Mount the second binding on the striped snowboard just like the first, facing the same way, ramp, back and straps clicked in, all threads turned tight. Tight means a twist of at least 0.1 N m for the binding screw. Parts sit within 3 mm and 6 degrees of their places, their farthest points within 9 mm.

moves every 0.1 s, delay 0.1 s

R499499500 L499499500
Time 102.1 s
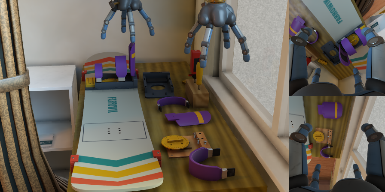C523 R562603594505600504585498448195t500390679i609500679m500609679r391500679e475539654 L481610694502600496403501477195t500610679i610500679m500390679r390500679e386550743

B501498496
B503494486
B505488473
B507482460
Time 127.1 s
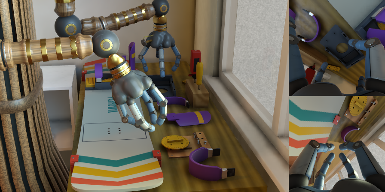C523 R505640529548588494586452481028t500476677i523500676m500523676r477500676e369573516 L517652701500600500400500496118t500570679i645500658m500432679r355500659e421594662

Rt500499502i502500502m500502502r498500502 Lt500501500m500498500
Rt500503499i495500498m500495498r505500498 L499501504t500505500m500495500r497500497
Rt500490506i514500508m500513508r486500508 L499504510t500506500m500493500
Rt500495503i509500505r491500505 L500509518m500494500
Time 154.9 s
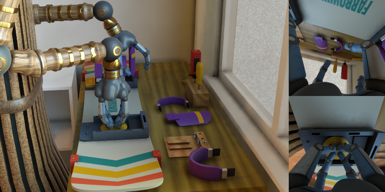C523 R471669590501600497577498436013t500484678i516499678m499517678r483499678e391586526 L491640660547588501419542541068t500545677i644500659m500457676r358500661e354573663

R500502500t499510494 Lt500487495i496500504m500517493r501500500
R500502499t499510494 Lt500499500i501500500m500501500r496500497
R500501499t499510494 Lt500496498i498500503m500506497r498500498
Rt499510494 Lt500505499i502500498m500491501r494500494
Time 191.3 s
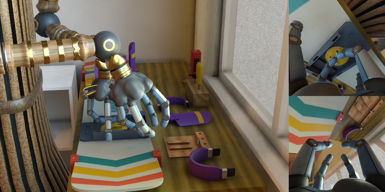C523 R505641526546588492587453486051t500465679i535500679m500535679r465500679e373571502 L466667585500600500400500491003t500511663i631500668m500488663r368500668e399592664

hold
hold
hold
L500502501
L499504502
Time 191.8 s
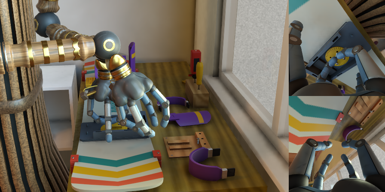C523 R505641526546588492587453486051t500465679i535500679m500535679r465500679e373571502 L466667585500600500400500491003t500511663i631500668m500488663r368500668e399592664

L499505502
L499504501
L500503501
L500503501
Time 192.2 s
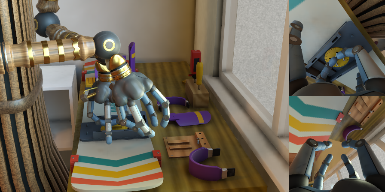C523 R505641526546588492587453486051t500465679i535500679m500535679r465500679e373571502 L466669585500600500400500491003t500511663i631500668m500488663r368500668e399592664

L500503501
L500503500
hold
L499500501
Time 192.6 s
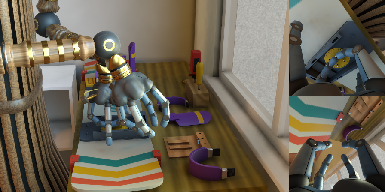C523 R505641526546588492587453486051t500465679i535500679m500535679r465500679e373571502 L466671585500600500400500491003t500511663i631500668m500488663r368500668e399592664

hold
Lt500498499m501504497
hold
L500502501
L500504502m500503498
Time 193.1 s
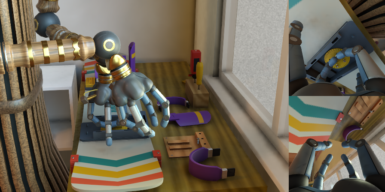C523 R505641526546588492587453486051t500465679i535500679m500535679r465500679e373571502 L466671585500600500400500491003t500511663i631500668m500488663r368500668e399592664

Lt500499499m500501499
L499500501t500501500m500499500
Lt500502500m500498500
Lt500503500m500497500
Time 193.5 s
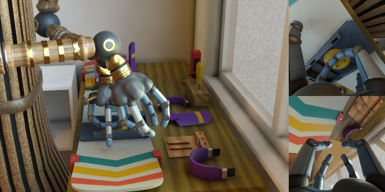C523 R505641526546588492587453486051t500465679i535500679m500535679r465500679e373571502 L466672585500600500400500491004t500512663i631500668m500488663r368500668e399592664

Lt500505500i507500496m500495500r494500496
Li510500493r490500493
Li511500492r490500492
Li508500494r493500494
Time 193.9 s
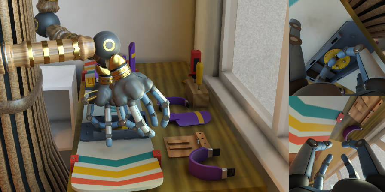C523 R505641526546588492587453486051t500465679i535500679m500535679r465500679e373571502 L466672585500600500400500491014t500517663i639500664m500484663r360500663e399592664

Li505500496r496500496
Li502500498r497500497
Li501500499r495500496
Li502500498r497500497
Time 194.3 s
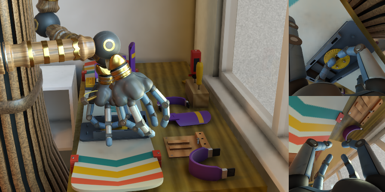C523 R505641526546588492587453486051t500465679i535500679m500535679r465500679e373571502 L466672585500600500400500491015t500517663i644500660m500483663r360500663e399592664

L500499501i504500497
L500496501r495500496
L502492501i502500498r495500496
L509488502
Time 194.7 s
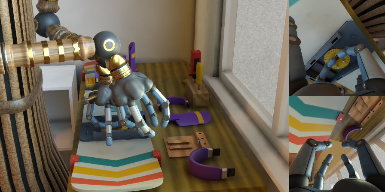C523 R505641526546588492587453486051t500465679i535500679m500535679r465500679e373571502 L466670585500600500400500491015t500517663i646500658m500483663r359500662e399592664

L517485503r496500496
L528484503500499500500
L537484504
L545485506
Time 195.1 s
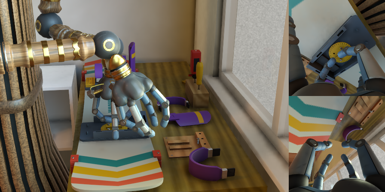C523 R505641526546588492587453486051t500465679i535500679m500535679r465500679e373571502 L476664586500600500401500490015t500517663i646500657m500483663r355500658e406593661

L551487506
L552488506
L552488507
L552489506500498499500
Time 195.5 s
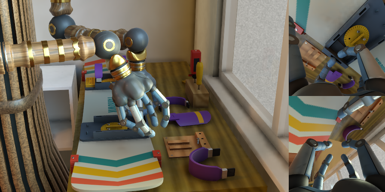C523 R505641526546588492587453486051t500465679i535500679m500535679r465500679e373571502 L498658587500600500401500490015t500517663i646500657m500483663r354500657e423594655

L552490503500497499500
L551492501500495499500
L550496499499493499500
L547505497499492500500
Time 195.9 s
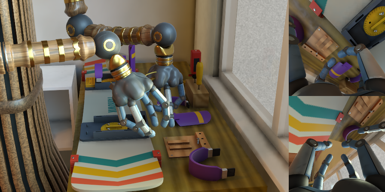C523 R505641526546588492587453486051t500465679i535500679m500535679r465500679e373571502 L525655586500600500402500482015t500517663i646500657m500483663r354500657e442591649

L544513495499492500500
L539522496500494499500
L532529497500496498500
L523531498
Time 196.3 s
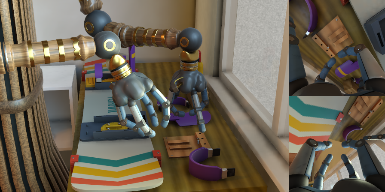C523 R505641526546588492587453486051t500465679i535500679m500535679r465500679e373571502 L541663584499600501404499473015t500517663i646500657m500483663r354500657e458586644

L515529499
L508523500499500499500
L502516500
L499509501
